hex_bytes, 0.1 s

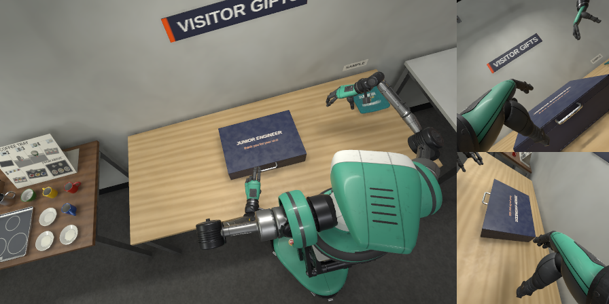R 392 1145 828, 0 100 0, -95 0 32, 96, tips 15 -12 123, 21 106 124, 4 106 126, -12 107 121, -28 104 103. L -50 1275 510, 9 64 76, -6 77 -64, 96, tips 15 12 123, 24 -106 124, 7 -107 125, -10 -41 66, -22 -40 59. Base. Camera 2270, -14 87 47, 99 16 0

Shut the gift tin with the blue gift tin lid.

8008008008008008000008008008008008008008008008008008008008008008007F07FA7D97FD81180C000800800800800800800800800800800800800800800800800800800
